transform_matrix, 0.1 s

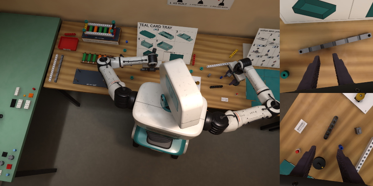R 469 -361 118, 0 0 -100, 78 62 0, 55. L 420 185 73, 16 5 -99, 24 -97 -1, 34. Base. Camera -209 29 1524, 28 12 -95, 28 -96 -4
right matrix: -0.623 0.782 0.004 0.469 0.782 0.623 0.001 -0.361 -0.002 0.003 -1.000 0.118; gripper: 0.055
left matrix: 0.958 0.238 0.162 0.420 0.233 -0.971 0.048 0.185 0.169 -0.009 -0.986 0.073; gripper: 0.034
base: 0.000 0.000 0.000

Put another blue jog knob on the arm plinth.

right matrix: -0.623 0.782 0.004 0.469 0.782 0.623 -0.001 -0.361 -0.003 0.003 -1.000 0.118
left matrix: 0.944 0.264 0.199 0.438 0.256 -0.964 0.067 0.243 0.209 -0.013 -0.978 0.069
